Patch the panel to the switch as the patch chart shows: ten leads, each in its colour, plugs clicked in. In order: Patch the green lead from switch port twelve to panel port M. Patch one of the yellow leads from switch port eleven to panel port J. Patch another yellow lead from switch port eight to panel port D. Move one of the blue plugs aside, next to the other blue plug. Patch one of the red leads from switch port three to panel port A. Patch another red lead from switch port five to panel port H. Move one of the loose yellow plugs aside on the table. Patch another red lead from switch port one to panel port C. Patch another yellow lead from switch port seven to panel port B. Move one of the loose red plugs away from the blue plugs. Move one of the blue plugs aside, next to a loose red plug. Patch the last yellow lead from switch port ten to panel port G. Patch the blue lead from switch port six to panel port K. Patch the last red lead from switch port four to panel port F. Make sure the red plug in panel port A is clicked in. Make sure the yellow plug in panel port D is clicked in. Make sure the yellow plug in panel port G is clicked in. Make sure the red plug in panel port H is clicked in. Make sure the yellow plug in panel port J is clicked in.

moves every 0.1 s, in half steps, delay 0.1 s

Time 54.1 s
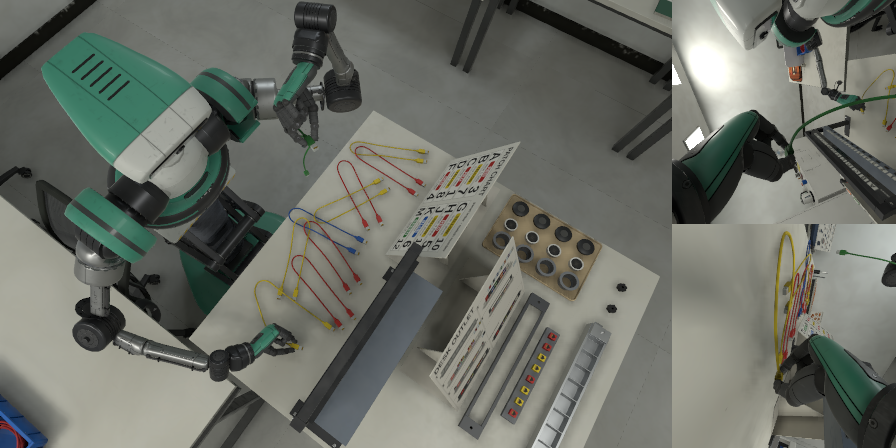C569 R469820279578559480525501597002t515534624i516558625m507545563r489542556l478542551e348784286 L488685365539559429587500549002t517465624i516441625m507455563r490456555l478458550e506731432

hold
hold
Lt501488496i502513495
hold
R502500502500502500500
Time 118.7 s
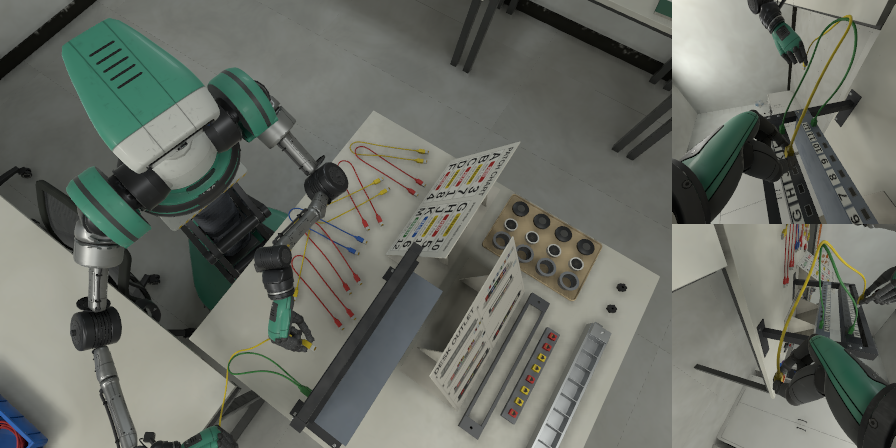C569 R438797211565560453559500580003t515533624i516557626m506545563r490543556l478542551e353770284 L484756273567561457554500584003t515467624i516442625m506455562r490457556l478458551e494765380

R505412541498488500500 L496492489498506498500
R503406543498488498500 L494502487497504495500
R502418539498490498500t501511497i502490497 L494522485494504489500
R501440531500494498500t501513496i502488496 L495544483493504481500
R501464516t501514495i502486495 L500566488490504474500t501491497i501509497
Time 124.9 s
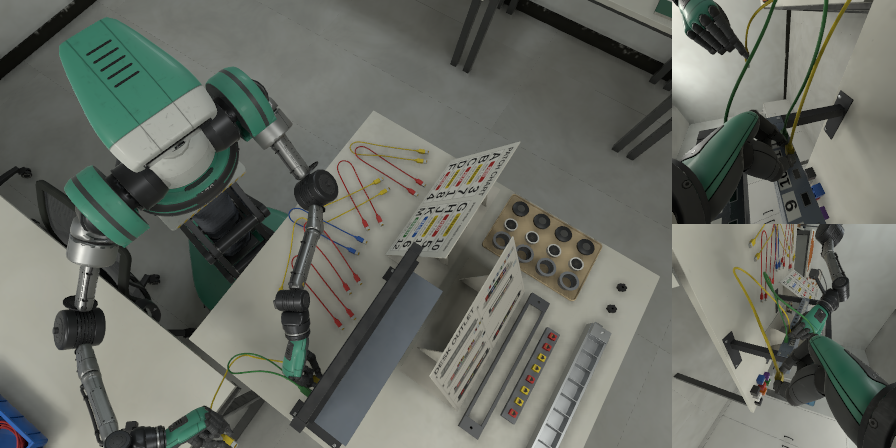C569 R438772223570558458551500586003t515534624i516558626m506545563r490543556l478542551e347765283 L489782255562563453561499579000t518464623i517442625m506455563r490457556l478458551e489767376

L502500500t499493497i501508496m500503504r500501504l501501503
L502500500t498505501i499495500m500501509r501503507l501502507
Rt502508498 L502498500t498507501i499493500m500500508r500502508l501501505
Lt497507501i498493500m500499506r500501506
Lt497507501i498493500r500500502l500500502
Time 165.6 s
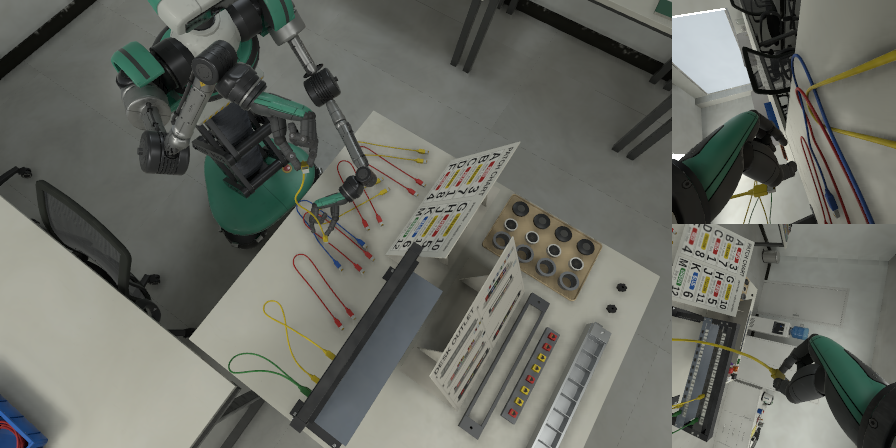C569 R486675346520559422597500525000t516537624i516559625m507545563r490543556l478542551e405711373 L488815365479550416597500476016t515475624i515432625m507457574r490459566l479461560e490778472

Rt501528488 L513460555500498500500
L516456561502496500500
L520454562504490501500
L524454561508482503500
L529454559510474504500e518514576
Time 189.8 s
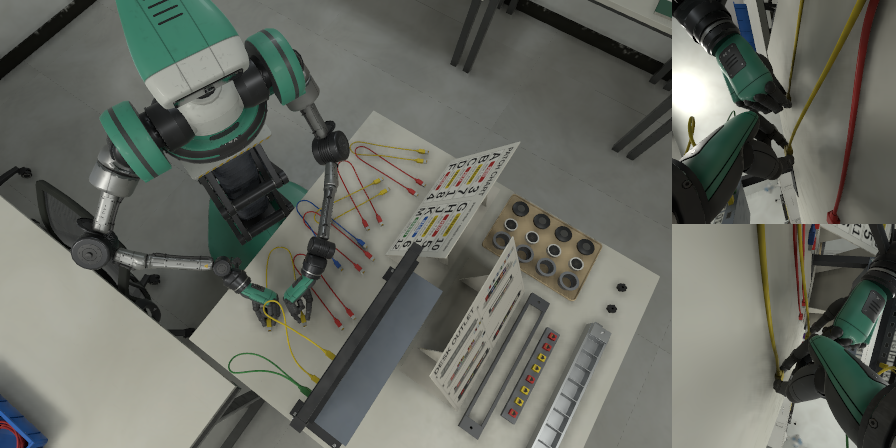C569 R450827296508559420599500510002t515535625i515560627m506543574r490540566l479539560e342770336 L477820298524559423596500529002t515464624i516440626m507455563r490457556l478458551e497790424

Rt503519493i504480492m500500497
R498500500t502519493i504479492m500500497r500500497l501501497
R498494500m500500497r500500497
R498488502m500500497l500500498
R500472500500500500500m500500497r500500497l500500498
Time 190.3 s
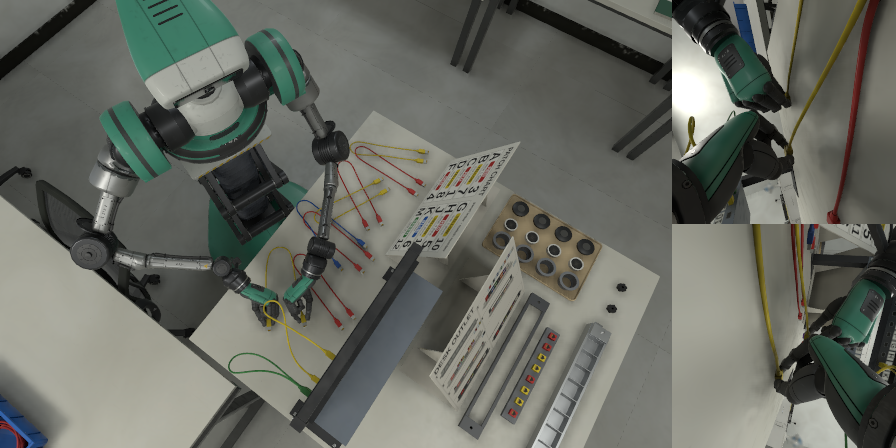C569 R450827296508559420599500510000t514536624i518559626m506543569r490540561l479540555e342770336 L476820298524559423596500529002t515464624i516440626m507455563r490457556l478458551e497790424

R500458500498500500500t503513496i500485495m500500497l500500498
R500462500t504509498i499490497m500500497r500501497l500501498
R500474500m500500497l500501498
R500486500r500501498
Rm500501498r499501498l500501499
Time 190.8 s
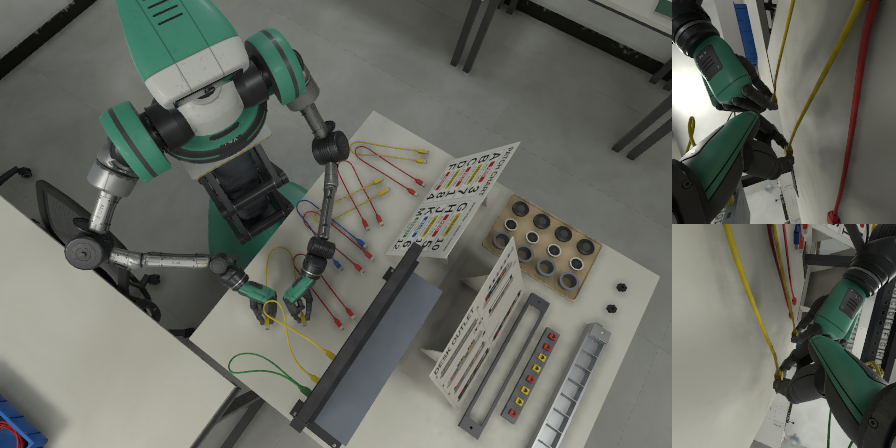C569 R450819296508559420599500510002t516535625i516559626m506544565r490541558l479541552e341767335 L476820298524559423596500529002t515464624i516440626m507455563r490457556l478458551e497790424

hold
hold
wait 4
Rt500510497r500501499
hold
hold
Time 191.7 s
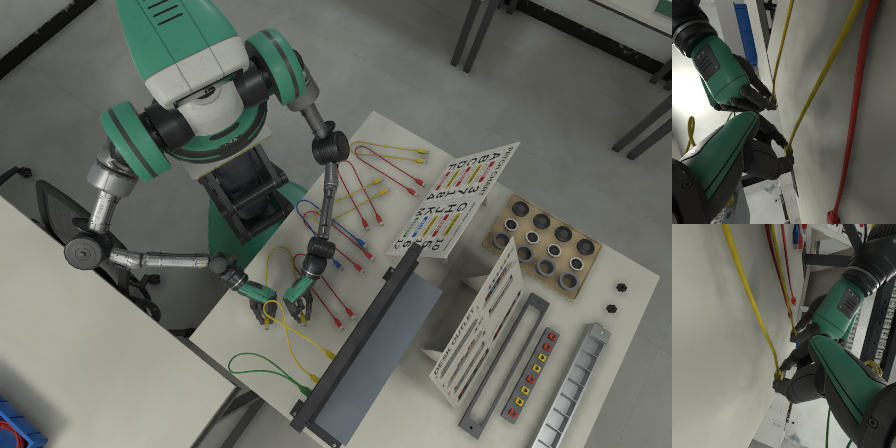C569 R450819296508559420599500510002t516535625i516559626m506545563r490542556l478542551e341767335 L476820298524559423596500529002t515464624i516440626m507455563r490457556l478458551e497790424

Re499508506
Re494526521 Lt502491498
Re494544537
R498500500e494554548
Re497556552
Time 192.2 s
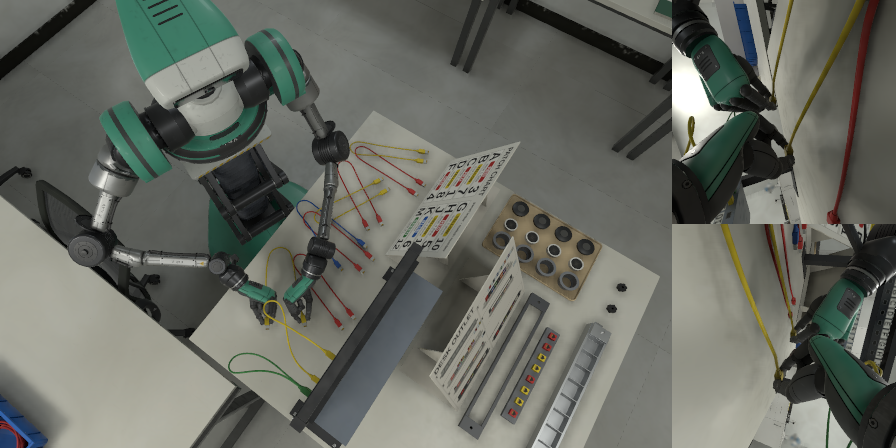C569 R450819296508559420599500510002t515535625i516559626m506545563r490542556l478542551e340771338 L477820298524559423596500529002t516464625i516440626m507455563r490457556l478458551e497790424

Re501556557
R498500500e506558560
Re512558565
R498500500498502500500e519558570
Re526554575
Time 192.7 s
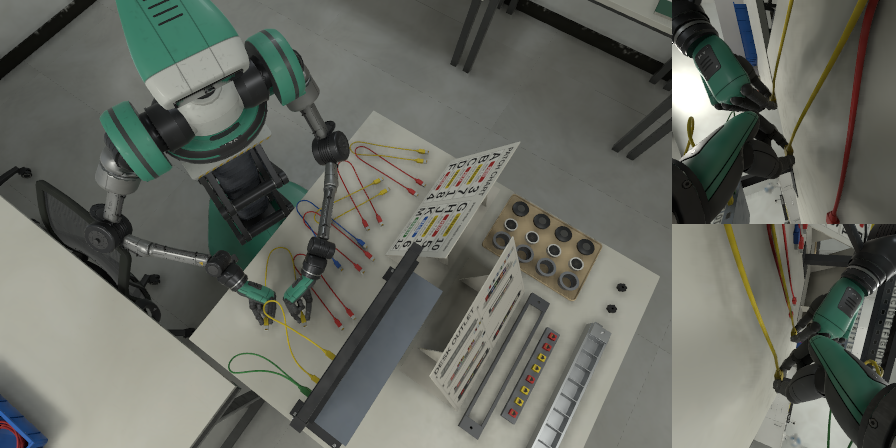C569 R450819296509559420599500511002t515535625i516559626m506545563r490542556l478542551e341785352 L476820298524559423596500529002t516464625i516440626m507455563r490457556l478458551e497790424

R498500500e532554578
R498502500e538550579
Re545546580
Re542534566
R500500502
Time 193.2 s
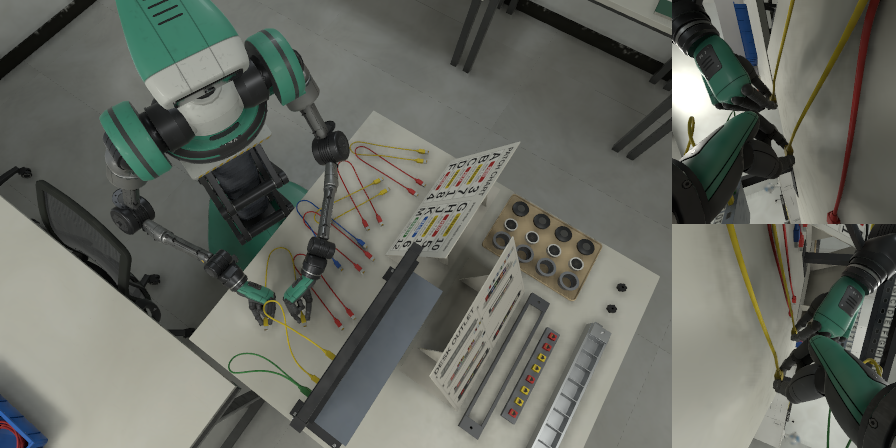C569 R450819296509559420599499510002t515535625i516559626m506545563r490542556l478542551e349797371 L476820298524559423596500529002t516464625i516440626m507455563r490457556l478458551e497790424

hold
hold
R488500498500502502500 L500492502
R472500497500504502500 L499484504
R446500495500508500500 L501470506498496500500
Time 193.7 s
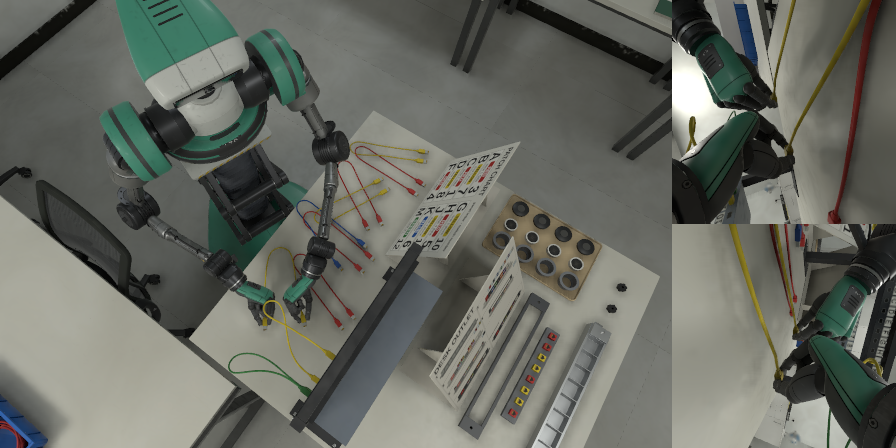C569 R448819296508559419600500509002t515535625i516559626m506545563r490542556l478542551e351800376 L476819298524559423596500529002t516464625i516440626m507455563r490457556l478458551e497790424

R422502493498512500500e454488535 L501458508498494500500
R398504489498516500500e444482545 L498444512498492500500
R387506487498520502500t501511497i502488496 L498438512498492500500
R381504484498520500500t501513496i502487495 L500436512498492500500
R383504485496520501500t501515495i502485494 L500436512498492500500
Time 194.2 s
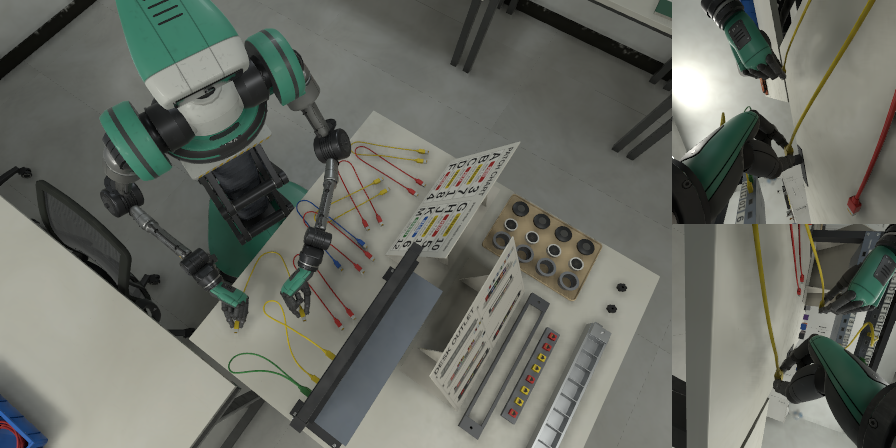C569 R426820294498558418600500497002t515535625i516559626m506545563r490542556l478542551e339796384 L477807301528557423594500535002t516464625i516440626m507455563r490457556l478458551e498790426

R389498484498518502500t502517494i503483494 L500436512498492498500
R402490482498516502500t502518493i503482493r500501500 L500436512498492498500t500491497
R434466473500510500500t502520492i503480492 L501440508498492500500
R467446466t502519493 L501444506498492500500
R503420456502498500500t502517494i503481493l500500499 L502448502500494500500
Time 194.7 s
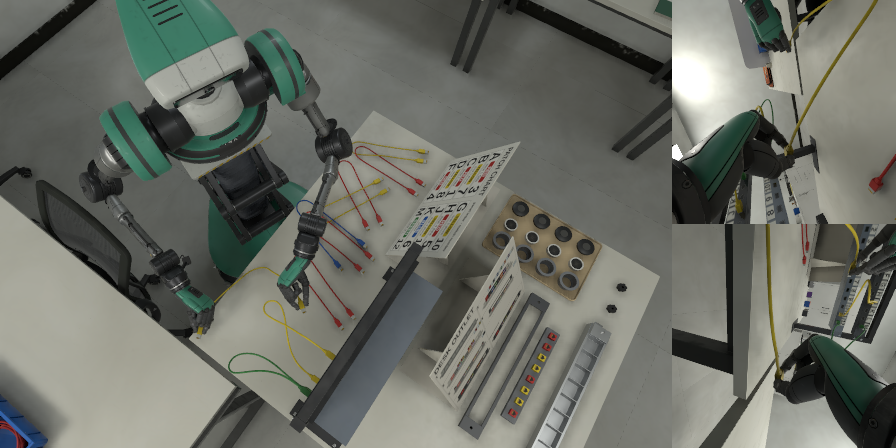C569 R403816289489557419599499486001t515536624i515559626m506545563r490543556l478542551e326787391 L477791304534556424591500541002t515464625i516440626m507455563r490457556l478458551e499789425

R524404451504492501500t501511497i502487496m500501499e489476407 L502450500500494500500
R535394449504490501500t501508498i502490497e496470392 L502450500500494500500e495494481
R537394449504490499500t501509497e500464391 L502452500500492500500e495492481
R538394452506488499500e506456391 L500452502500492500500e509484481
R539392450506488499500 L502450500500494500500e523472482
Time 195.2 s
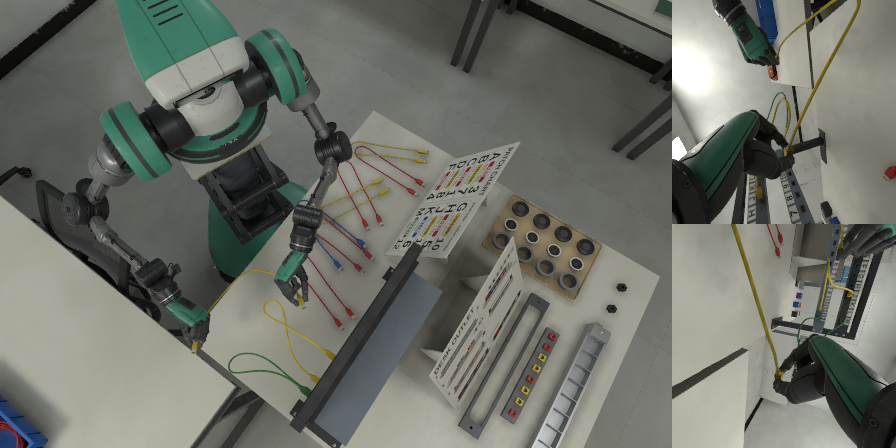C569 R409793277494559420600500492002t515535624i516559626m506546562r490543556l478542550e323780369 L478779304538556426589500546002t515464625i516440626m507455563r490457556l478458551e499788421

R539394450504488501500t501511497i501489496 L502452500500494500500e521474481
R539396450504490499500t502513496i502487495 L502450500500494500500
R534404455504490499500t501514496i502485495 L500454500500494500500
R529414462504490499500t502516494i503484494 L502460500500496500500e511480484
R521438473502492498500t502518493i503482493 L502472502500496500500e512482490
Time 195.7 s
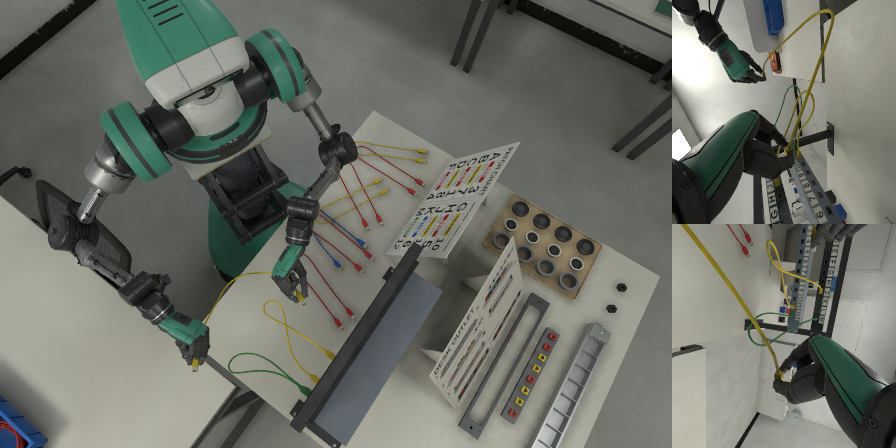C569 R418768265500563422600500501002t515535624i516559626m506546562r490543556l478542550e328767344 L478767304542556428586500551002t515464625i516440626m507455563r490457556l478458551e503782416

R515460482t502520493i503480492 L502482502e509488493
R507482493i503480492 L500492500
R502492498500498500500t501514496i502485495 L498496500
R500498500t501509497i502490497
hold
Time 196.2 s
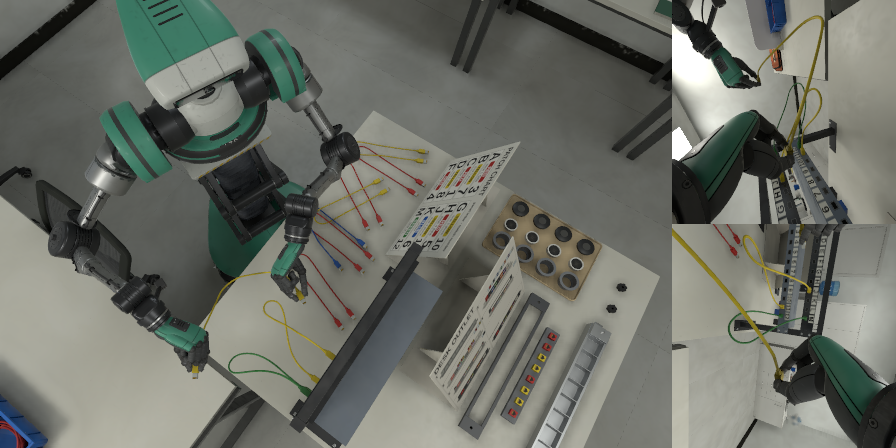C569 R421761261503564423600500504002t515535624i516559626m506546562r490543556l478542550e332763338 L478764304543556429585500552002t515464625i516440626m507455563r490457556l478458551e504779415

hold
B501496504
B505485517
B510471536
B514459550
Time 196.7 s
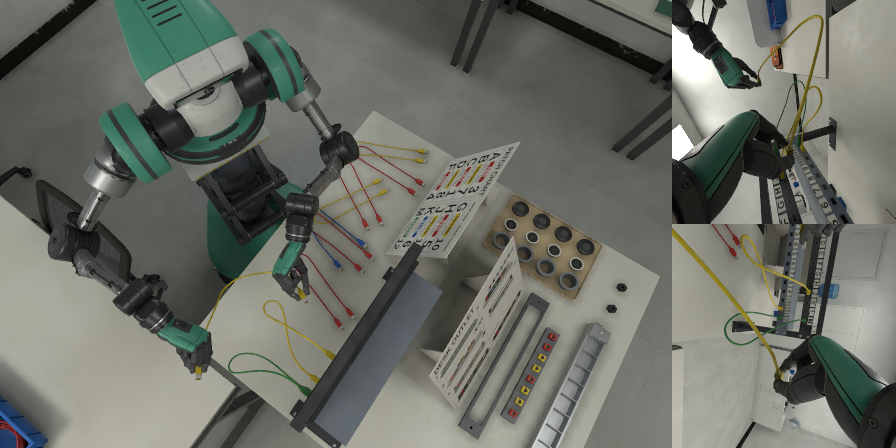C569 R424760260505563423600500507002t515535624i516559626m506546562r490543556l478542550e333763335 L480763304545555430584501554002t515464625i516440626m507455563r490457556l478458551e503779414

B514456553
B512462546
B508476530
hold
hold
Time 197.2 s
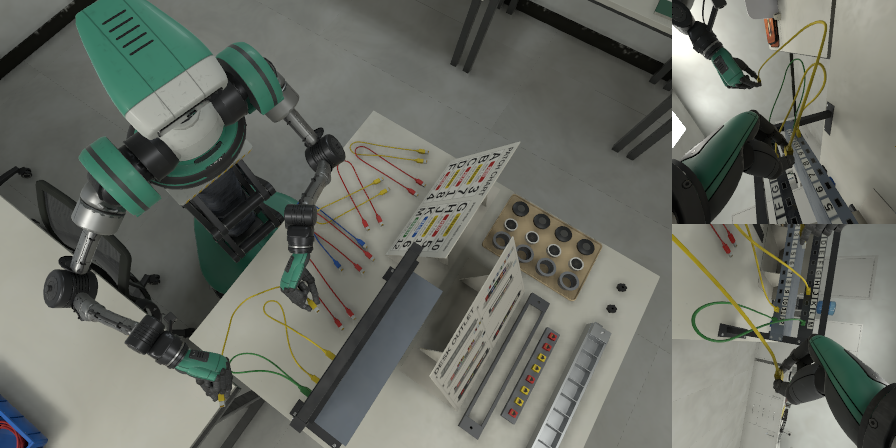C569 R437761246516564425598500521002t515535624i516559626m506546562r490543556l478542550e337763308 L486764298555556438575500566002t515464624i516440626m507455563r490457556l478458551e494779413

hold
hold
hold
hold
hold
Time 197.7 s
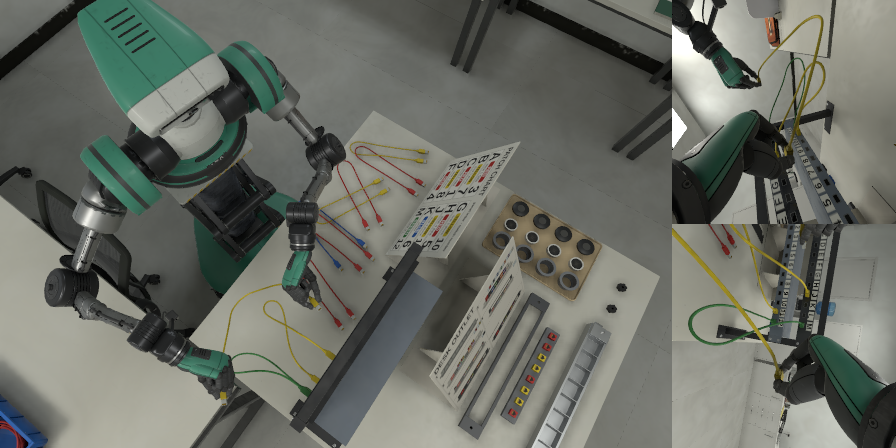C569 R438761247516564425598500521002t515535624i516559626m506546562r490543556l478542550e338763308 L487764299555556437575500566002t515464625i516440626m507455563r490457556l478458551e494779413

hold
hold
hold
hold
R502500500502496500500 L498498502
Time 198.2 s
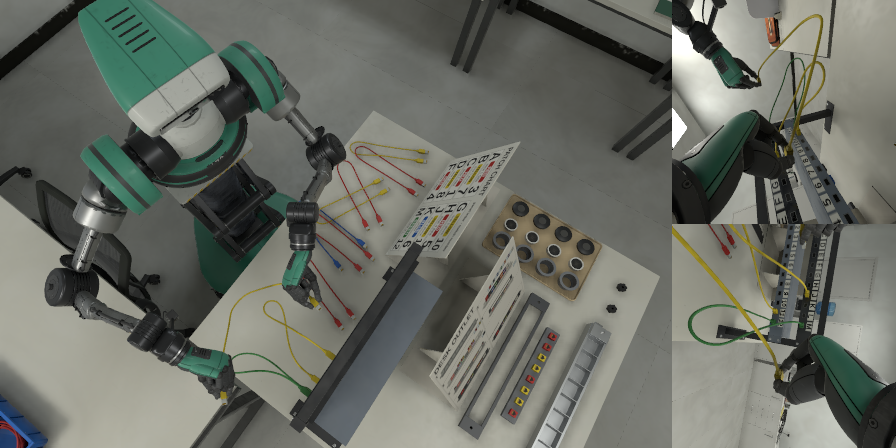C569 R438761247516564425598500521002t515535624i516559626m506546562r490543556l478542550e338763308 L487764299555556437575500566002t515464625i516440626m507455563r490457556l478458551e494779413

R506500499504492501500 L495498503
R511500498506484503500 L489496506498500498500
R513502496510478504500 L485496508496498497500
R517508493512470504500 L487494506496496497500
R518514489510464504500 L492492501498492498500
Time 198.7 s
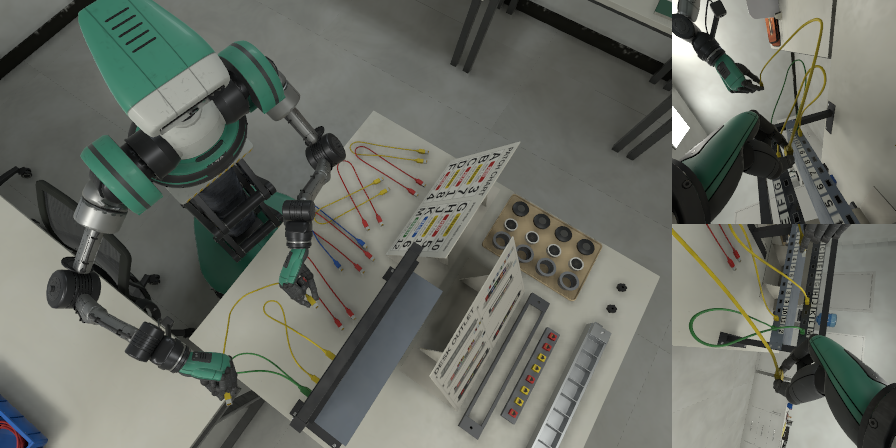C569 R440761247524568430595500532002t515535624i516559626m506546562r490543556l478542550e340762306 L485763301556554437575500566002t515464625i516440626m507455563r490457556l478458551e493780413

R519518485506460503500t501511497i501489496 L501488492498488498500
R517520483502460500500t502513496i502487495 L509484485500486498500e505482481
R516518478498460498500t502514495i502485495 L519478481500484500500e518466477
R514514476495462495500t502513496i502487496 L524470478502484502500e526454476
R515514480491462492500t501510497i501490497 L529470474501486504500e527450474
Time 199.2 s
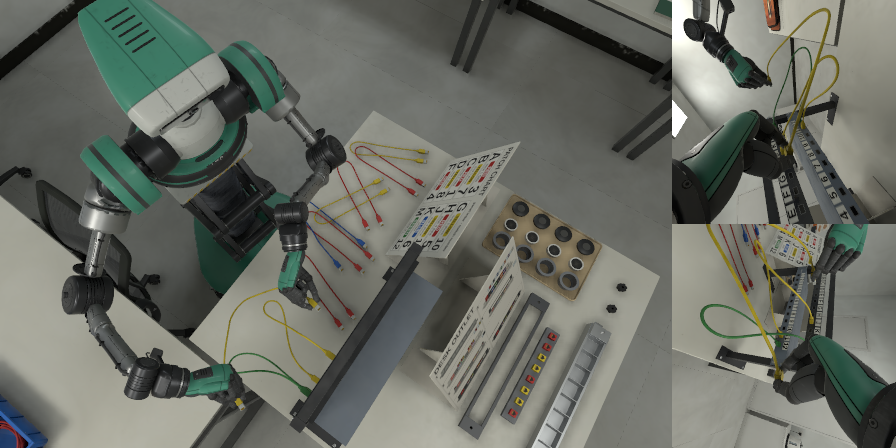C569 R445766243545570444578500562002t515535624i516559626m506546562r490543556l478542550e348763303 L487759298563553443567500574002t515464624i516440626m507455563r490457556l478458551e494777410

R518516487489462490500 L527472472503488505500e525446474
R521524497490464488500 L524482467503490505500e520450475
R524528504492468489500 L520496465505490507500e516454478
R519530509493476493500 L517522468503492507500e512470488
R515522509495482495500 L516544476503496507500t500489496i502512496e502494498
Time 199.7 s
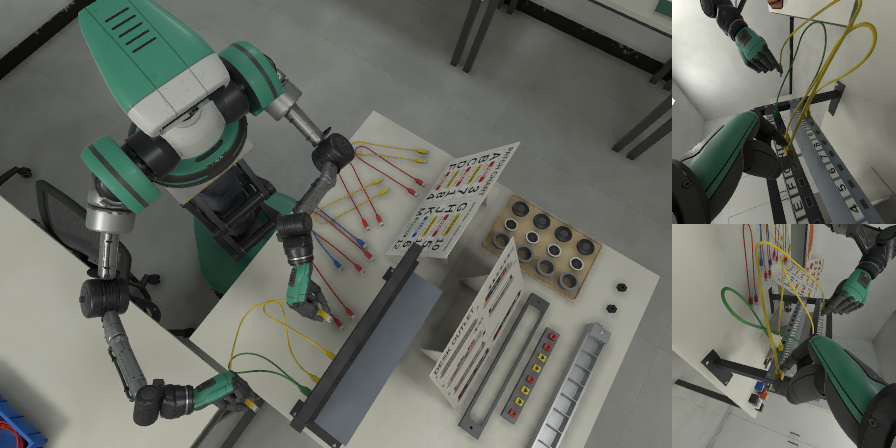C569 R451771242566561456556499583002t516535624i516559626m506546562r490543556l478542550e358765302 L494756290566558452559500581002t515464624i516440626m507455563r490457556l478458551e499765403

R509512508 L513564484501498506500t500487495i502514495e494518509
R504504503498496498500 L510572491t501489496i502512496
L509576495500500502500t501491498i502510497
L507576495500500502500
L506572491
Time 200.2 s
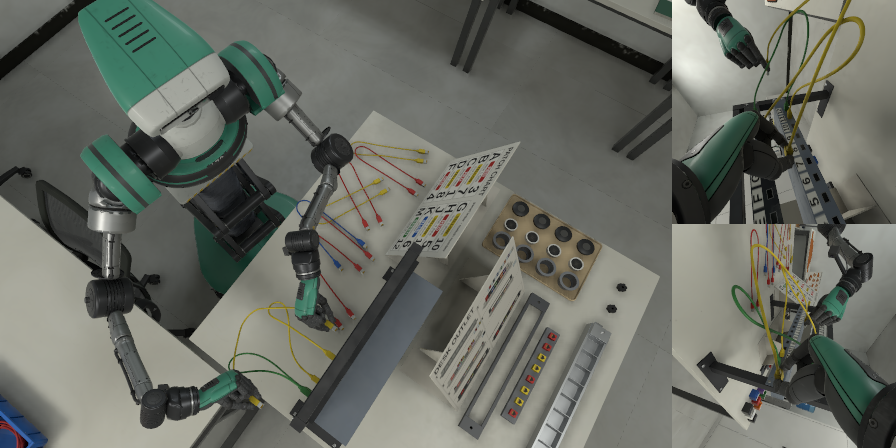C569 R453774243570559459551500586002t516535624i516559626m506546562r490543556l478542550e360766302 L496773287565561454558501582002t515464624i516440626m507455563r490457556l478458551e498767405

L506564489500498502500t501490497i501509497
R500498502 L499544482
L492526474500500502500
L491502468
L495490469
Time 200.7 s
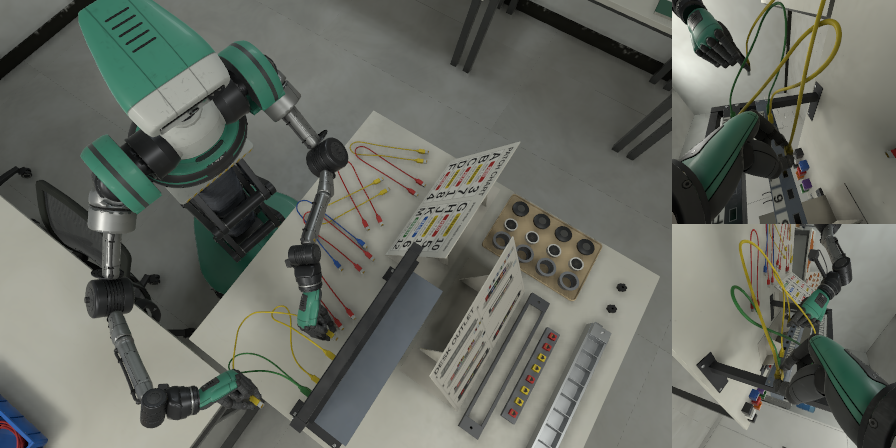C569 R453773243570559459551500586002t516535624i516559626m506546562r490543556l478542550e360766302 L496785282564562454557502582001t515464624i516440626m507455563r490457556l478458551e495772404

L500486478
L504488488
hold
Rt500509498i502489497 L502496498
hold
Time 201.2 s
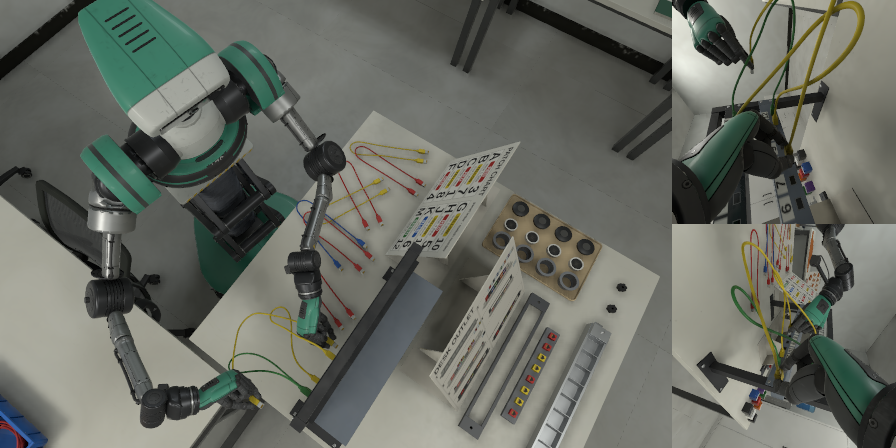C569 R453774243570559459551500586002t516535624i516559626m506546562r490543556l478542550e360766302 L496782278564562454557502582001t515464624i516440626m507455563r490457556l478458551e493769400

hold
hold
L502500500
L504500499498498500500
L509498495498496500500
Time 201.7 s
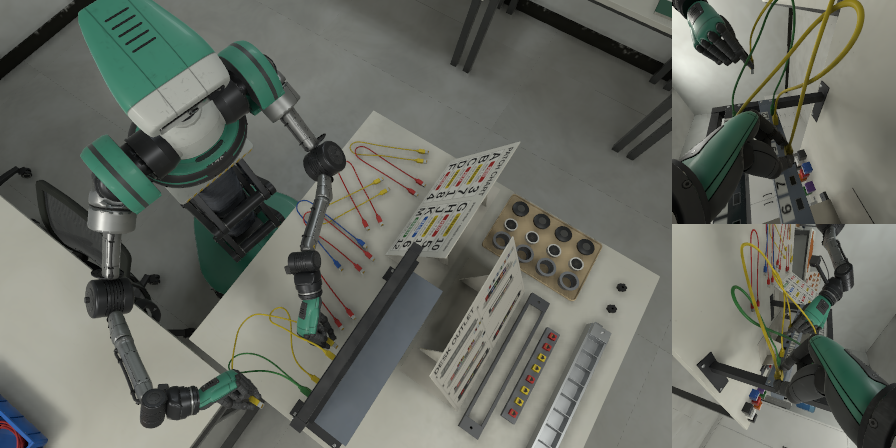C569 R453774243570559459551500586002t515535625i516559626m506545562r490543556l478542550e360766302 L497783278564562454557502582001t515464624i516440626m507455563r490457556l478458551e493769400

L511498494496494499500
L513498492
L511500494498496500500
L511498494
L509500493
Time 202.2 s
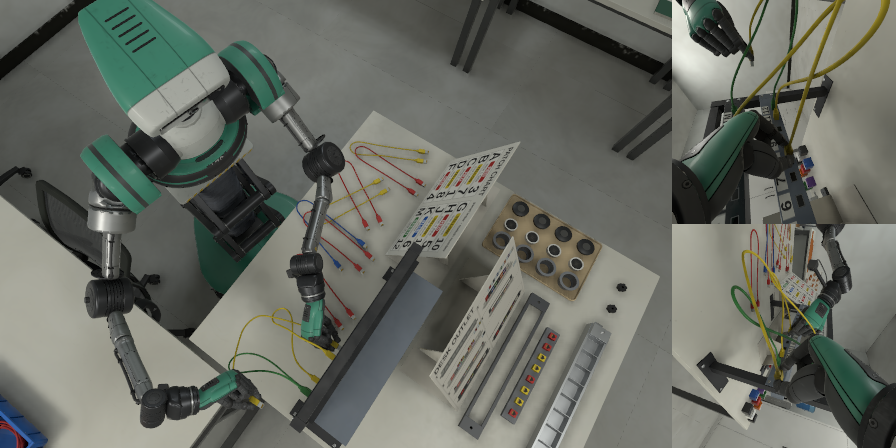C569 R453774243570559459551500586002t515535625i516559626m506545562r490543556l478542550e360766302 L499782276566560455554504584001t515464624i516440626m507455563r490457556l478458551e492769399

L507500495
L507500497i502512497
L507500497t501488496i502513496
Lt501486495i502515495
Lt501484495i503517494
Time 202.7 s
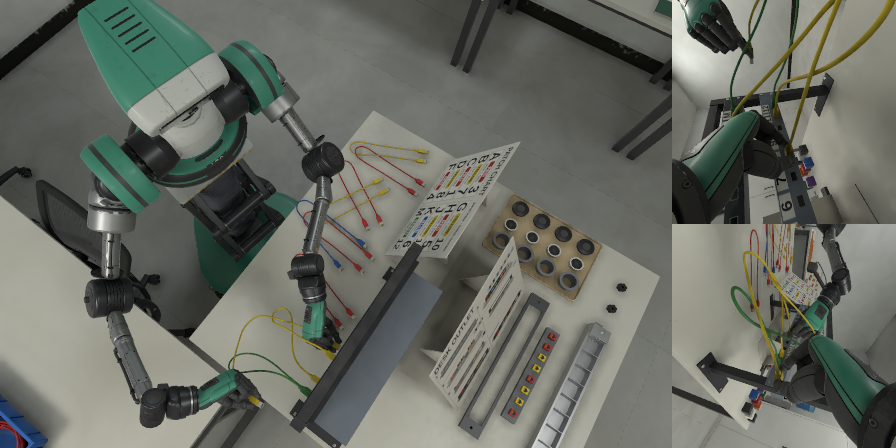C569 R452773243570559459551500586002t515535625i516559626m506545562r490543556l478542550e360766302 L500782276566560455554504584001t516464624i516440626m507455563r490457556l478458551e492768398

Lt501482494i503519493
Lt501481493i503520492
Li502521492
Lt501481493
hold
